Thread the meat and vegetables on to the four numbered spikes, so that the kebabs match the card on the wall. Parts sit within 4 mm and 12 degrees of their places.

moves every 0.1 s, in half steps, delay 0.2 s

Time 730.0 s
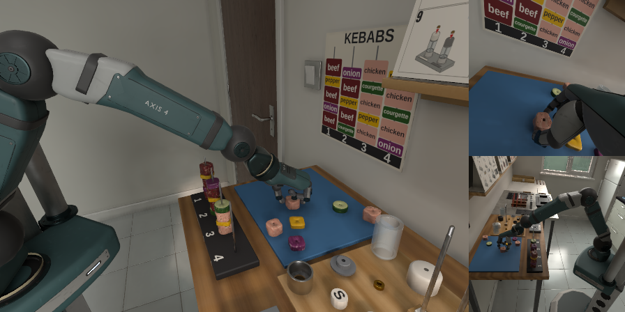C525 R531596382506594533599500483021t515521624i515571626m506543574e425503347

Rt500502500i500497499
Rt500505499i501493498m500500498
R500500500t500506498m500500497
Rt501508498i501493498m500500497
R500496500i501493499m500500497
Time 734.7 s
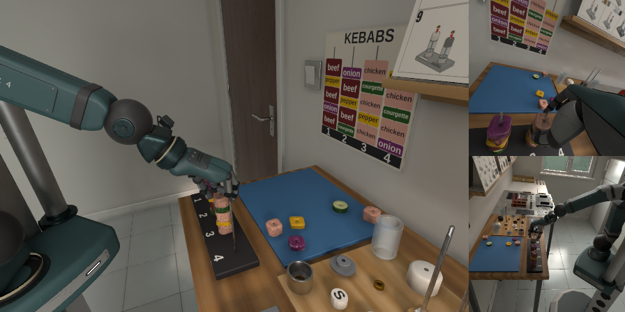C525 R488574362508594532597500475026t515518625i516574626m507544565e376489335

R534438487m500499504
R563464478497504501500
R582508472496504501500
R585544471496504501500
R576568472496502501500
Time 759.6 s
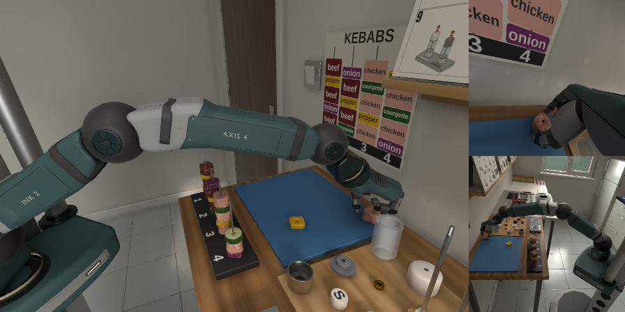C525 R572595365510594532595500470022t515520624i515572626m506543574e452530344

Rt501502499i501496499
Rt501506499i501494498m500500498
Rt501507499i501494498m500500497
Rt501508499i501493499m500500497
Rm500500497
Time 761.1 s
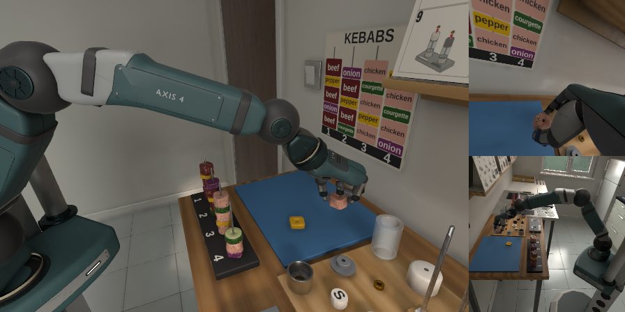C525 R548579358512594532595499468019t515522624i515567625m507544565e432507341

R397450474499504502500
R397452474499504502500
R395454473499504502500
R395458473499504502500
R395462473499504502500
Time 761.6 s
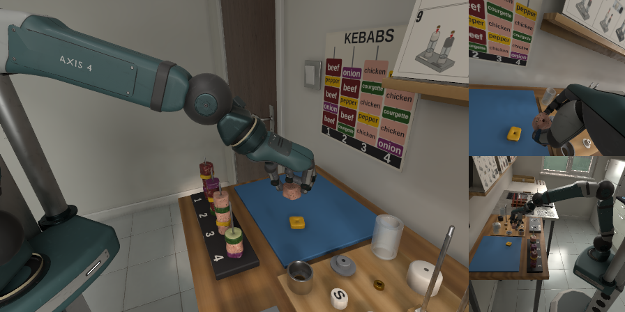C525 R522566352513594531593499465019t515522624i515567625m507544565e405493338

R403470474499504502500
R414482478499504502500
R438500484
R460512488501502503500
R481512493
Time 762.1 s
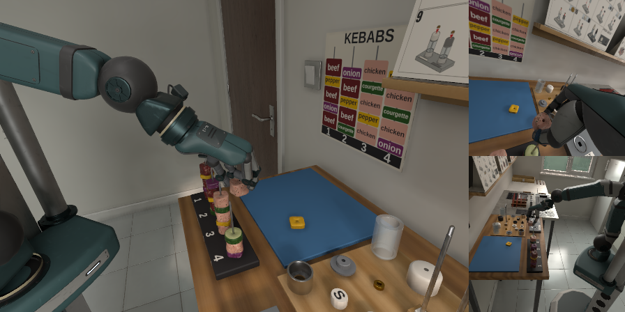C525 R498559346514594531592499461019t515522624i515567625m507544565e378489336

R494506498499500502500
R500500500499500502500
hold
hold
R501502498
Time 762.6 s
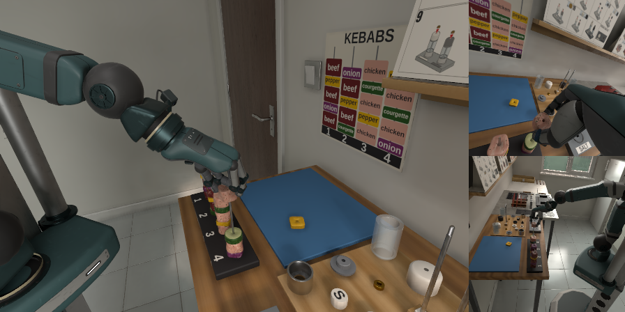C525 R494561344513594531592500460019t515522624i515567625m507544565e374489336

R503506497
R503514497
R501522498
R498534499
R500546500
R500560500
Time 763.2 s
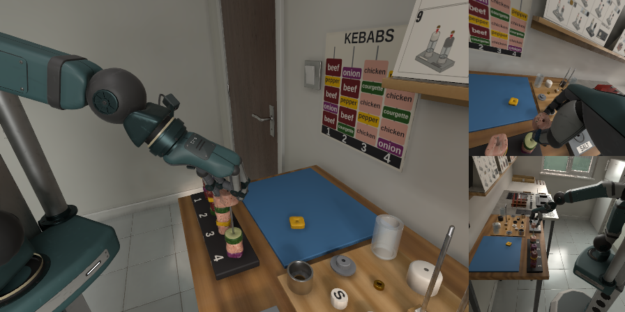C525 R494563344513594530592500460019t515522624i515567625m507544565e375489336

R500570500
R500562500t499507499
R500548500
R498526499
hold
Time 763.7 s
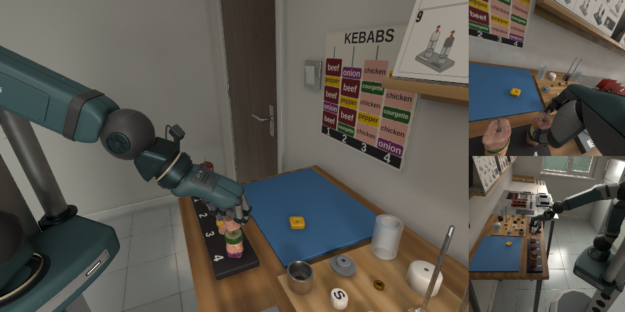C525 R494578344513594531592500460019t515522624i515567625m507544565e381489336

hold
hold
Rt501505499i501495499
R500502500t500502500i500498500
R500500500t500499500i500501500
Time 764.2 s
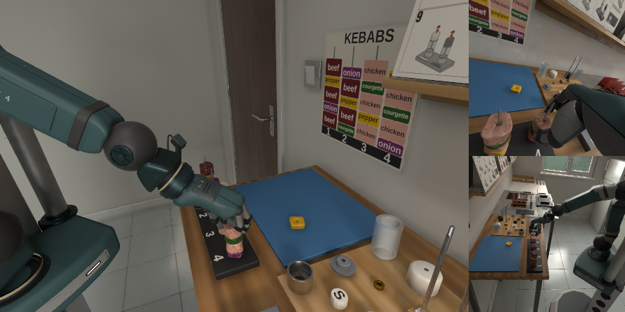C525 R494581344513594531592500460019t514522624i515568625m507544565e383489336

R500496500t500497500i500503500
R500482500t500495500i500505500
R500464500t501493500i500509500m500499504
R502444501t501497500i500506500m500500506
R511432506m500499507
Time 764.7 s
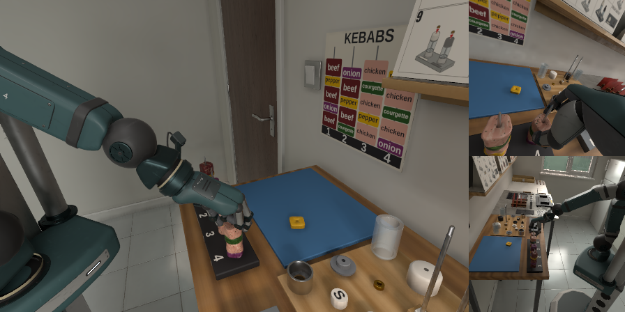C525 R494579344513594531592500460025t514518624i515572626m507544565e382489336

R538444520500496500500m500500505
R566470536500492500500m500500503
R583502546500490500500t501500500m500500502
R584524551500490500500
R581538548501490498500
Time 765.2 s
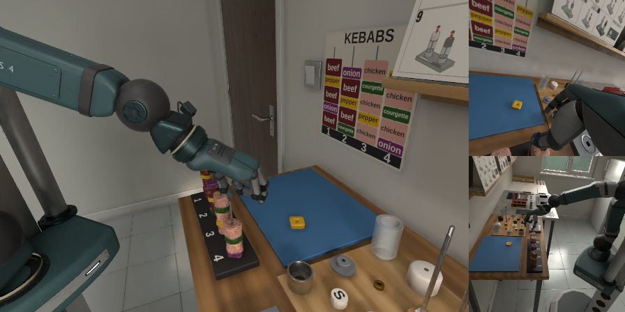C525 R503567349512594531593500463029t514516624i515577626m507543573e384489336

R577548546501492498500
R572558542501494498500
R563566537501494498500
R549570528501496498500
R535568521
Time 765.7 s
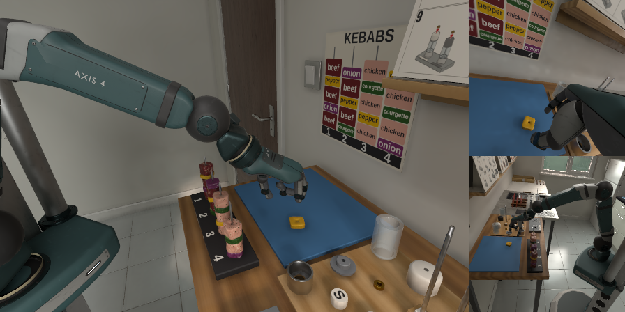C525 R523578361509594532596501471029t515516624i515577626m507543574e407494339

R519556513501498498500
R509542505
R502524501
hold
hold
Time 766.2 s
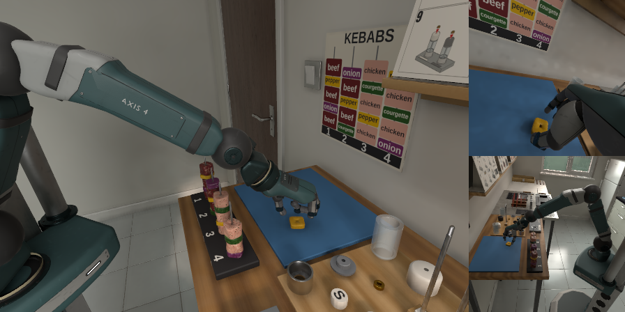C525 R530593365509594532596500473029t515516624i515577626m507543574e420500342

hold
hold
R501514498t500505500i500494500
R501524496
R501522498t500505500i500494500
Rt500504500i500494500
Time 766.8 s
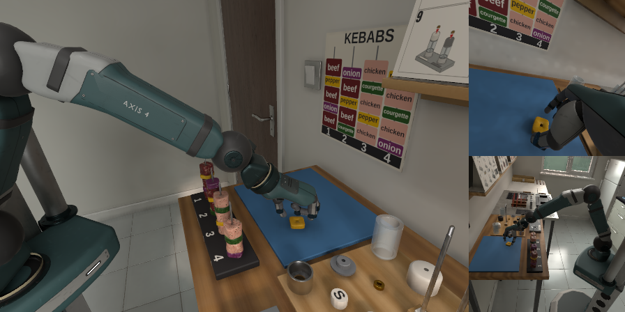C525 R530594364509594532596500473027t515517624i515576626m507543574e421500342

Rt500504500i500494500
Rt500504500i501494500
Rt500502499i501496499
Rt500506499i501493498m500500498
Rt500507498m500500497
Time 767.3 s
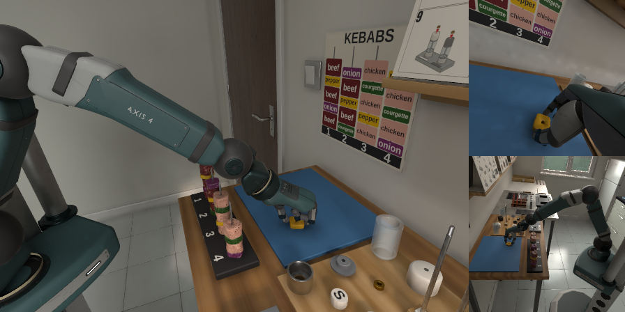C525 R530597364509594532596500473018t515522625i515568626m507543574e422501342

Rt500508499i500493499m500500497
R499496497m500500497
R495476496m500500497
R487452493500502500500i501493498m500500497
R471430486
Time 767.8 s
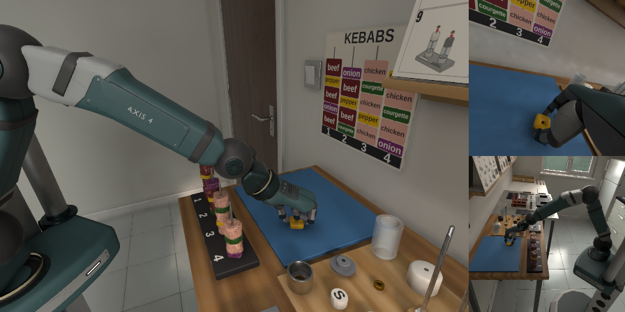C525 R530597364509594532596500472017t515523624i515567626m507543570e422501342

R456420476500504500500m500500497
R445420470500504500500
R439426468499506502500
R438430465499506502500m500501498
R434432464499506502500
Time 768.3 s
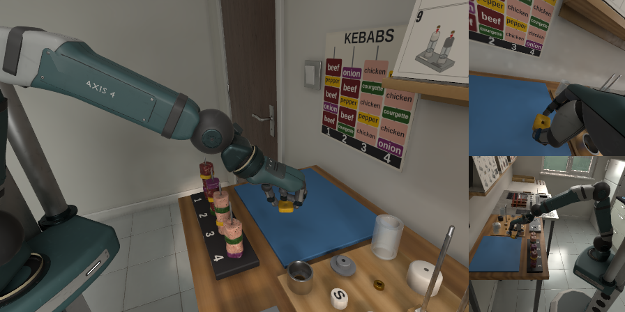C525 R521580360511594532595499470017t515523625i515566625m507543566e408494339

R429436462500506500500
R427442461500508500500
R430456463499508502500
R438472465499508502500
R454496473499506502500
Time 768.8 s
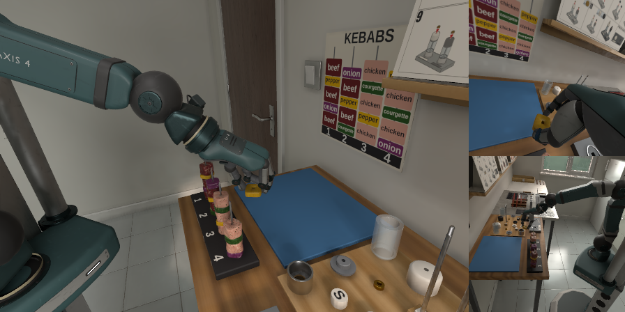C525 R504563350513594531593499464017t515523625i515566625m507544564e385489336

R472514484
R488516492
hold
hold
hold
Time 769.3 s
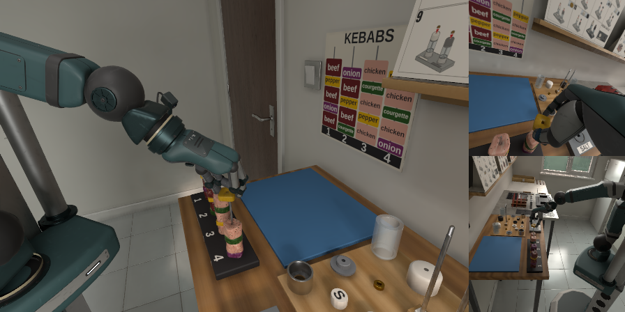C525 R494562345513594531592500461017t515523625i515566625m507544564e374489336

R503502497
R505506498500502500500
R505512498
R503518499
R500526500
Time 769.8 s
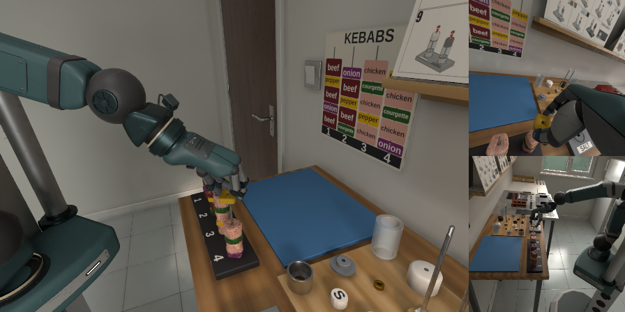C525 R494563344513594531592500460017t515523625i515566625m507544564e375489336

R498532499
R500540500
R500548500
R500542500
R498530499
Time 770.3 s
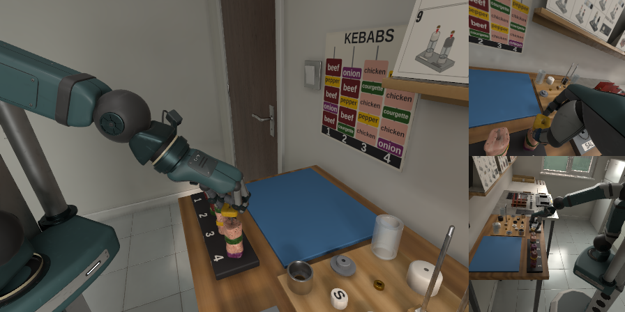C525 R494571344513594531592500460017t515523625i515566625m507544564e377489336

R498516499
hold
hold
hold
R500500500t500504499i500497499
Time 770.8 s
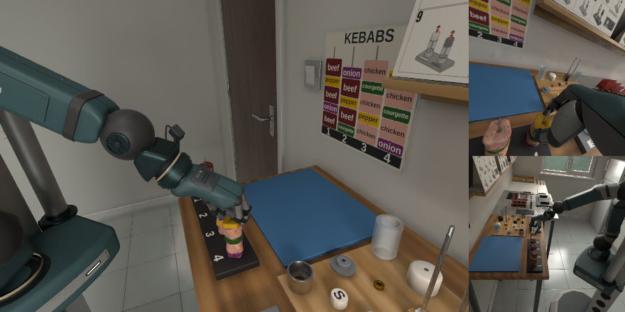C525 R494577344513594531592500460017t515523625i515567625m507544564e380489336

Rt500499500i500499500
Rt500498500i500502500
R500496500t500496500i500504500
R500482500t500490500i500512500m500499503
R500464500i500512500m500499506
R499442497t500495500m500500506
R498424495m499500506
R491412482500504500500
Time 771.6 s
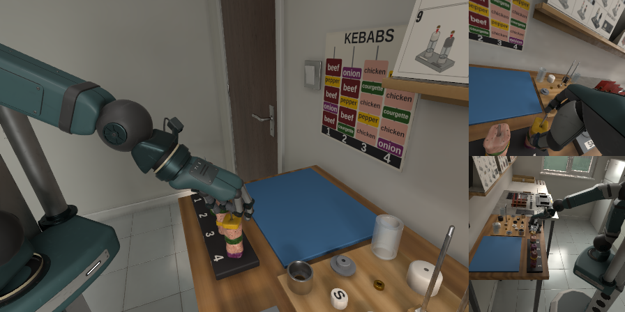C525 R494572344513594531592500460033t515513625i515579626m507543568e379489336

R483410471500508500500m500500503
R479418465500510500500
R480430465500510500500m500500501
R487446472
R491462478499506502500
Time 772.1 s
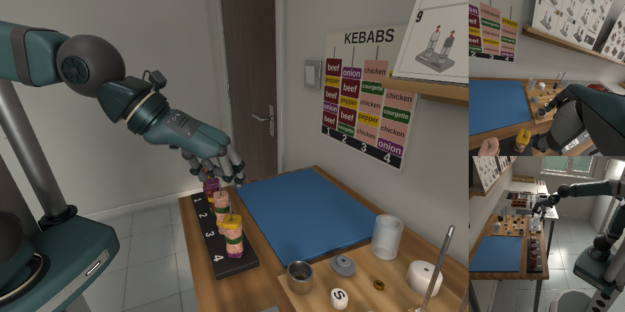C525 R491550338515594530589500455034t515513625i515581625m506543574e369490336

R494480487
hold
R501500498
hold
hold
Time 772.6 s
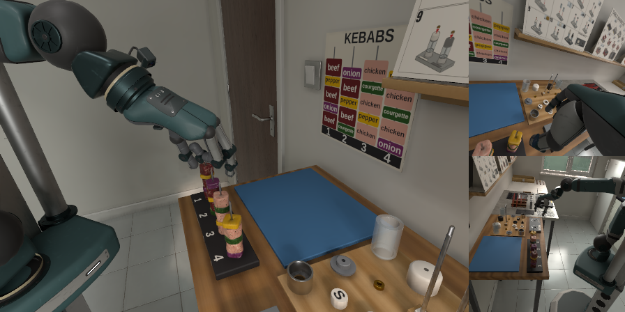C525 R489543335516594529588500452034t515513625i515581625m506543574e366490337

hold
hold
hold
hold
hold
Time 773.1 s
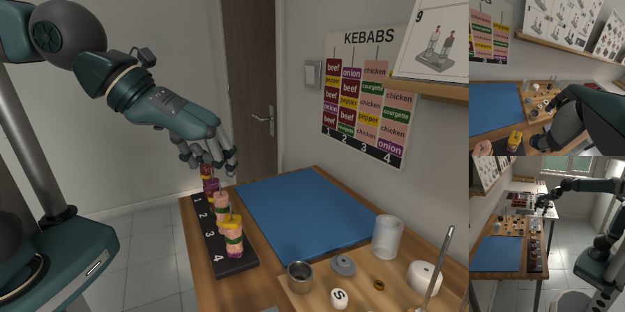C525 R489544334516594529588500452034t515513625i515581625m506543574e366490337

hold
hold
